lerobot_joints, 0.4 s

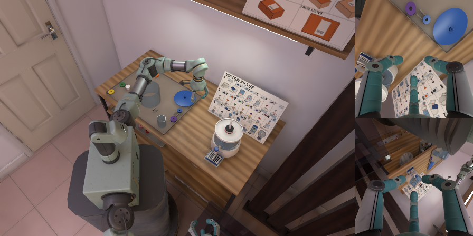R joints 60 79 -42 119 -74 91 103, 354 -249 299, -1 77 -64, -1 64 77, 40, tips 0 -28 147, 24 14 147, -24 14 147. L joints 98 73 -86 96 -131 126 93, 439 477 227, 1 0 -100, -40 92 0, 54, tips 0 35 147, 30 -17 146, -31 -18 147. Torso joints 344. Base. Camera 255 -423 1268, 4 59 -81, 100 -9 -2
{"right_j1.pos": 59.5, "right_j2.pos": 78.7, "right_j3.pos": -41.7, "right_j4.pos": 119.3, "right_j5.pos": -74.5, "right_j6.pos": 90.7, "right_j7.pos": 102.9, "right_grip.pos": 28, "right_thumb_x.pos": 0.0, "right_thumb_y.pos": -28.3, "right_thumb_z.pos": 146.6, "right_index_x.pos": 24.4, "right_index_y.pos": 13.7, "right_index_z.pos": 146.8, "right_middle_x.pos": -24.1, "right_middle_y.pos": 14.1, "right_middle_z.pos": 146.8, "left_j1.pos": 98.2, "left_j2.pos": 73.2, "left_j3.pos": -86.1, "left_j4.pos": 96.4, "left_j5.pos": -131.0, "left_j6.pos": 125.8, "left_j7.pos": 92.9, "left_grip.pos": 38, "left_thumb_x.pos": 0.0, "left_thumb_y.pos": 34.9, "left_thumb_z.pos": 146.8, "left_index_x.pos": 30.5, "left_index_y.pos": -17.5, "left_index_z.pos": 146.4, "left_middle_x.pos": -30.6, "left_middle_y.pos": -17.8, "left_middle_z.pos": 146.5, "t1.pos": 343.6, "forward.pos": 0.0, "left.pos": 0.0, "turn_left.pos": 0.0}

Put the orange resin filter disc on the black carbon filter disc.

{"right_j1.pos": 59.6, "right_j2.pos": 78.7, "right_j3.pos": -41.8, "right_j4.pos": 119.2, "right_j5.pos": -74.6, "right_j6.pos": 90.8, "right_j7.pos": 102.9, "right_grip.pos": 28, "right_thumb_x.pos": 0.0, "right_thumb_y.pos": -29.0, "right_thumb_z.pos": 147.4, "right_index_x.pos": 24.4, "right_index_y.pos": 13.6, "right_index_z.pos": 146.8, "right_middle_x.pos": -24.7, "right_middle_y.pos": 13.7, "right_middle_z.pos": 146.9, "left_j1.pos": 97.0, "left_j2.pos": 86.8, "left_j3.pos": -88.0, "left_j4.pos": 94.1, "left_j5.pos": -131.4, "left_j6.pos": 122.7, "left_j7.pos": 71.5, "left_grip.pos": 38, "left_thumb_x.pos": 0.0, "left_thumb_y.pos": 34.9, "left_thumb_z.pos": 146.9, "left_index_x.pos": 30.2, "left_index_y.pos": -17.2, "left_index_z.pos": 146.3, "left_middle_x.pos": -30.1, "left_middle_y.pos": -17.9, "left_middle_z.pos": 146.3, "t1.pos": 343.6, "forward.pos": -0.1, "left.pos": -0.1, "turn_left.pos": 0.0}
